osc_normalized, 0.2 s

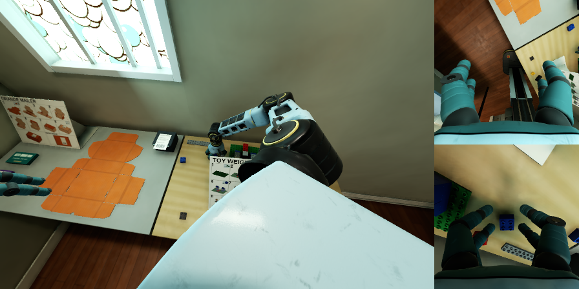R 380 -411 824, 0 0 -100, 48 88 0, 42, tips 19 -29 131, 19 29 131, -19 29 131, -19 -29 131. L 458 152 1266, 0 0 -100, 0 -100 0, 112, tips 19 66 131, 19 -66 131, -19 -66 131, -19 66 131. Base. Head -52 54. Camera 99 -59 1563, 36 -46 -81, -79 -62 0

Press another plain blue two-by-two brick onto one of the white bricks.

[0.022, -0.011, 0.057, -0.001, -0.002, 0.168, 0.28, 0.000, 0.016, 0.000, 0.000, -0.017, -0.001, 0.000, -0.010, 0.000, 0.000, 0.016, 0.000, 0.000, 0.000, 0.000, 0.000, 0.000, 0.000, -1.00, 0.000, 0.000, 0.000, 0.000, 0.000, 0.000, 0.000, 0.000, 0.000, 0.000, 0.000, 0.000, 0.000, 0.000, 0.000, 0.000, 0.000]
